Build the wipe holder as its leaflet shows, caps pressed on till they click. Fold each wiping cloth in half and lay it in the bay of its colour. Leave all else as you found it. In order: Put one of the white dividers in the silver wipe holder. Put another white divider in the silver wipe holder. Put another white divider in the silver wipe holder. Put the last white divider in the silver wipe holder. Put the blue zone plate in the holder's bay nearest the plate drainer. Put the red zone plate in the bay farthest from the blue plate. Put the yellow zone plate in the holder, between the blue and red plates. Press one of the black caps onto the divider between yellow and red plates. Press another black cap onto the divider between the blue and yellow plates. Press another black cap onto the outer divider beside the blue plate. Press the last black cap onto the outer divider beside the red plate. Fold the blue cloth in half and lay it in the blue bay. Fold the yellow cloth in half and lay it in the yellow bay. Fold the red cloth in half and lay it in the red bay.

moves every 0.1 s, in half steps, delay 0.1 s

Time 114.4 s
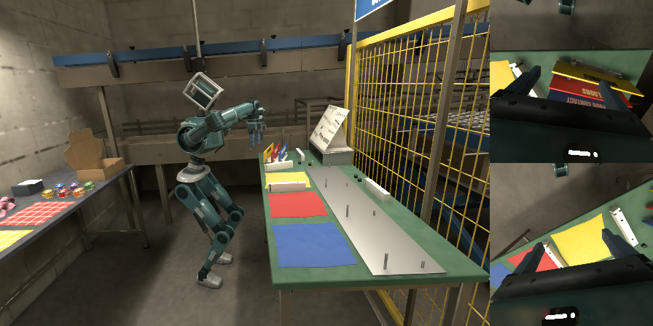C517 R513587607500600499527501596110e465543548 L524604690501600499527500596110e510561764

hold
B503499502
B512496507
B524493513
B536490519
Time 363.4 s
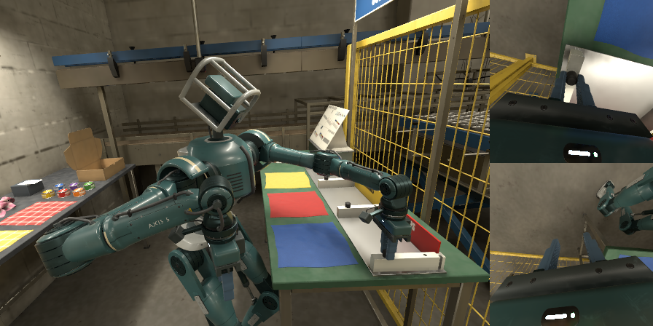C517 R486606359499600501471499596046e413571354 L597630406500600500502500600020e574580478

hold
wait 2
L499500501500500500500
hold
hold
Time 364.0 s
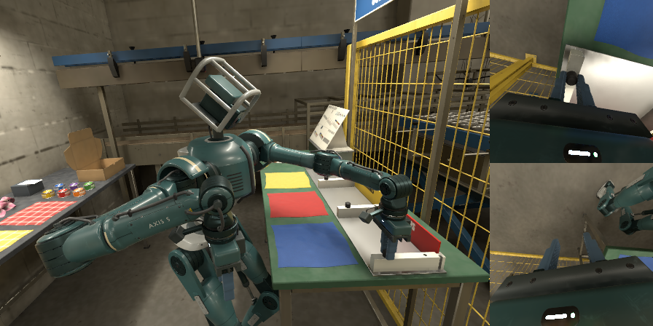C517 R486606359499600501471499596046e413571354 L597630406500600499502501600020e574580478

hold
L500500500
hold
hold
hold
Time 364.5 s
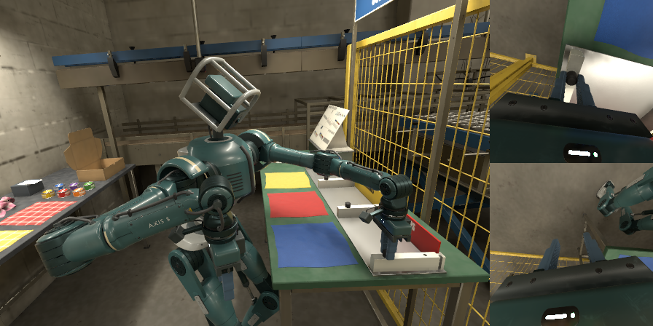C517 R486606359499600501471499596046e413571354 L597630406500600500502500600020e574580477

L500500500500500500514
hold
hold
hold
hold
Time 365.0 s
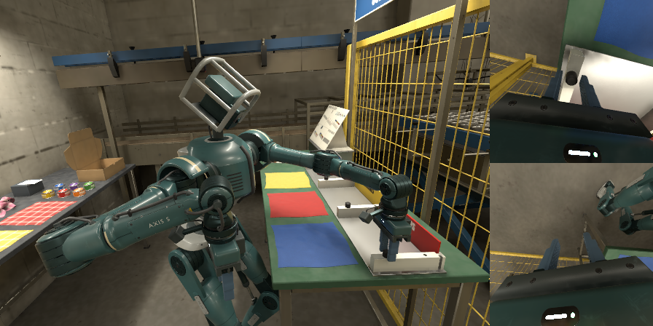C517 R486606359499600501471499596046e413571354 L597630406499600500502501600034e574580477

hold
R507500501500494500500 L499476501501500499503
R516500504500488500500 L499452504501502499507
R523500509500482500500 L493440513500508500500
R531500511499476499503 L483442525500518500500
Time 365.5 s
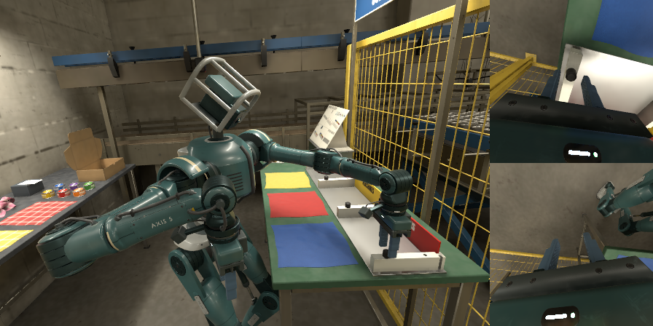C517 R488606360499600500466499594046e415571354 L597624406500600500502500600041e574577478

R535502518499474499500 L473464535501526501500
R538504527500474500500 L467490544501530501500
R544506538500474500500 L467502547501534501500
R547508547500476500500 L466502548501534501503e521510552
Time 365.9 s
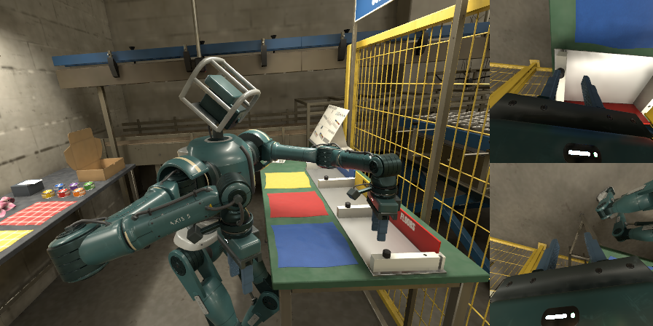C517 R495606364499600500449500586049e424571350 L592616414501600500520500598041e579576487

R548508551501476499500 L465500547501534501500e518504550
R547510552501476499500 L467502547501534501500e517496548
R547510552500476500500 L467502547501532501500e514498548
R549508552500476500500 L467500547501532501500e513492550
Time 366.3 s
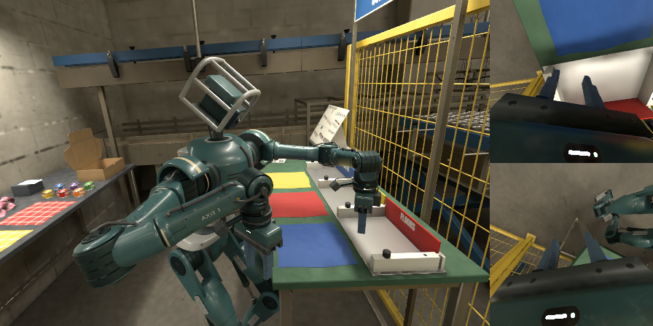C517 R506608375500600500434500575049e438571346 L585616424501600500545500589044e584577498

R549508552500476500500e575494499 L467500547501534501500e508494542
R547510552500476500500 L467500547501534501500e508498545
R547508552500474497500 L466500548500534503500e507486544
R548510551501474499500 L467500547501532501503e506482540
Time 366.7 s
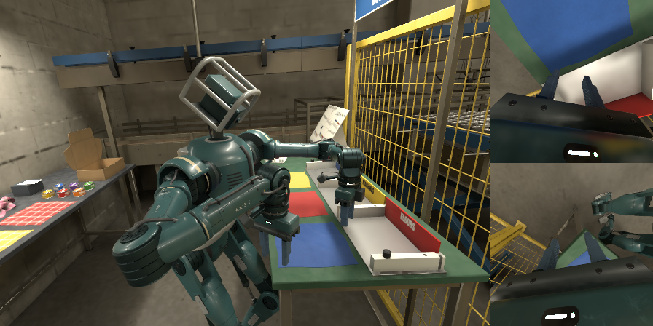C517 R517610387499600500421500561049e456570345 L578616435501600500567499575044e586576508

R548510551500476500500 L466500545501532501500e504490541
R548510551500476500500 L467500547501534501500
R548506554501476499500 L467498547501534501500
R548508554501476499500 L467500547501532501500
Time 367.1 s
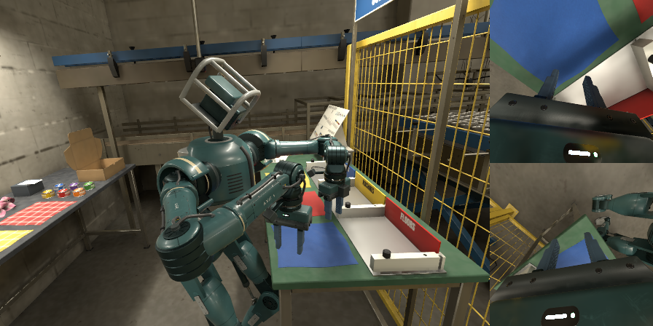C517 R528612399500600500410500544049e473571348 L570616445501600500584499555047e587574518

R548510551500476500500 L467500547501532501500
R548510551500476500500 L467500547501534501503
R548510554500476500500 L467500547501534501500
R548508554501476499500e559498537 L466500545501532501500
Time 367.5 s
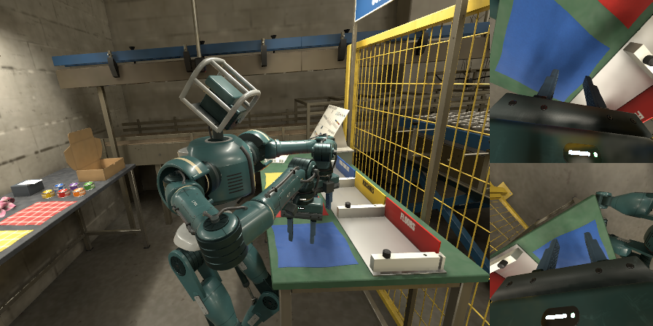C517 R538614411499600500404499527049e488572355 L563616456501600500595499531050e587575526

R548508551501476499500e552496541 L467500547501532501500
R547508550500476497500 L469500545501532501500
R538508541499480499500 L474500537501526501500
R527504530500486500500 L482498524499518501500
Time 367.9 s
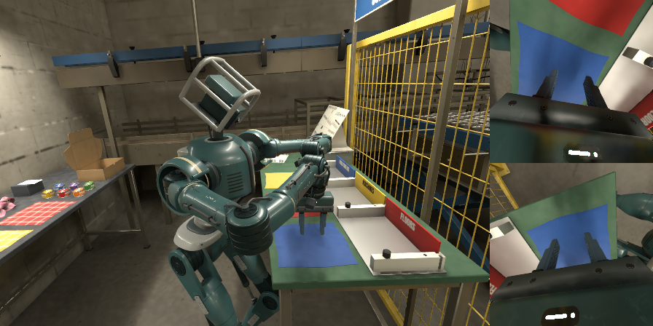C517 R549616423500600500400500508049e501572364 L556616466501600501600499507050e586575533

R513502516 L490500513500510500500
hold
hold
hold
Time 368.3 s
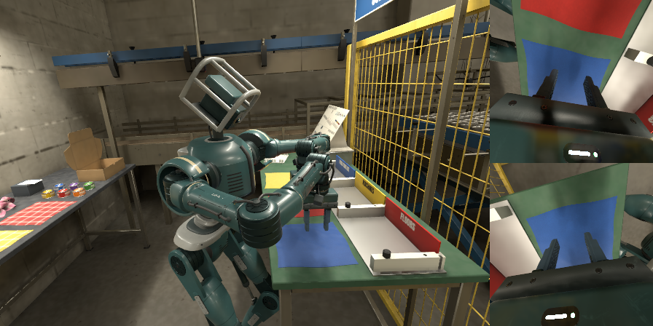C517 R553617427500600500400500502049e505572368 L553616470501600501600499497050e586575536

hold
R500512497 L499512499
R500526497 L497526494
R500540497 L496540493499500501500
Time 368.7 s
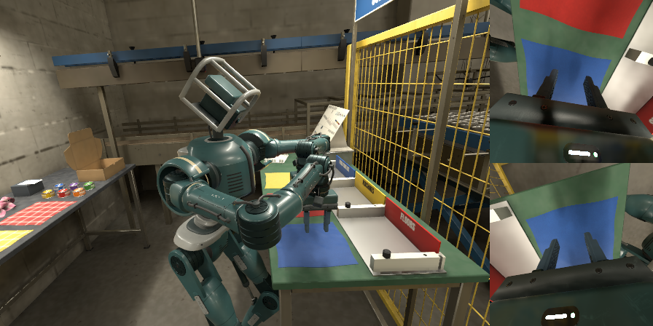C517 R552619427500600500400500502049e505573368 L553618469501600501600499498050e586575536

R500550494 L496550493
R500554494 L494554492
R500554494501498499500 L494554492500498500500
R500554494 L496554493
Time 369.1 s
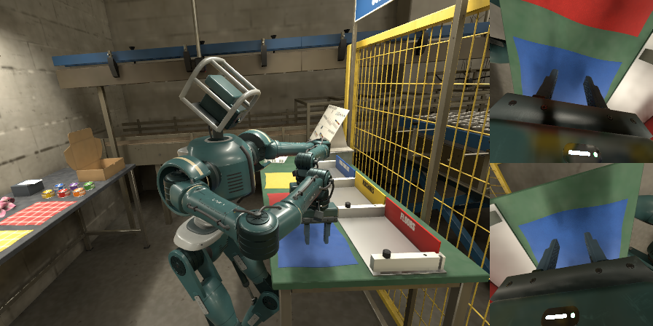C517 R553630426500600500400500502049e504578367 L552629467500600500600500498050e586581535

R500552497 L497554494499500501500
R500544500 L497544497
R500530500e500510503 L499530501
R500516500 L500514500
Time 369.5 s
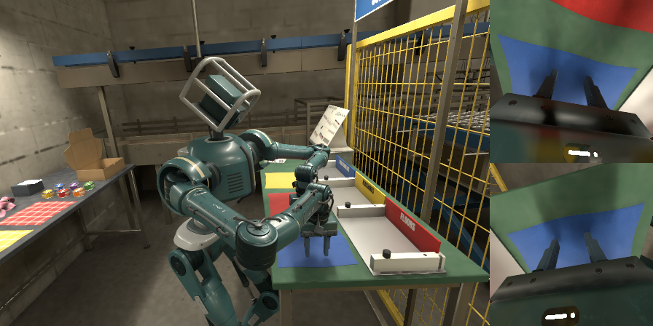C517 R553640425500600500400500501049e503584367 L552640467499600500600501498050e585587535

L500504500
hold
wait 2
R500502500 L500502500
R500504500 L500504500
